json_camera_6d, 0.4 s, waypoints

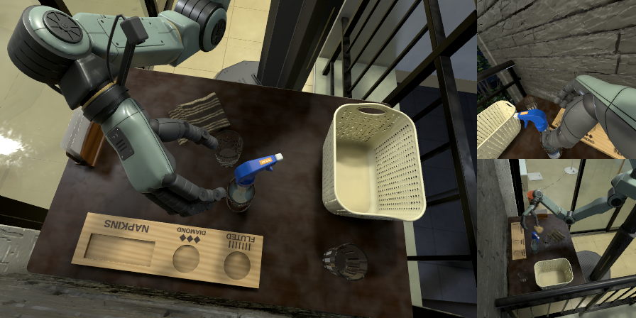R -45 14 428, 67 19 71, 12 93 -35, 70, tips 20 12 149, 28 100 150, 5 101 150, -17 101 146. Base. Camera 1401, 6 -36 -93
{"arm": {"position": [-0.045, 0.014, 0.428], "rotation": [0.729, -0.319, -0.606, 0.116, 0.929, -0.351], "gripper": 0.070, "thumb": [0.020, 0.012, 0.149], "index": [0.028, 0.100, 0.150], "middle": [0.005, 0.101, 0.150], "ring": [-0.017, 0.101, 0.146]}, "base": [0.000, 0.000, 0.000]}

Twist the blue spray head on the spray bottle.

{"arm": {"position": [-0.028, 0.020, 0.447], "rotation": [0.730, -0.317, -0.606, 0.112, 0.930, -0.351], "gripper": 0.070, "thumb": [0.020, 0.011, 0.149], "index": [0.027, 0.100, 0.150], "middle": [0.005, 0.101, 0.150], "ring": [-0.017, 0.101, 0.146]}, "base": [0.000, 0.000, -0.001]}
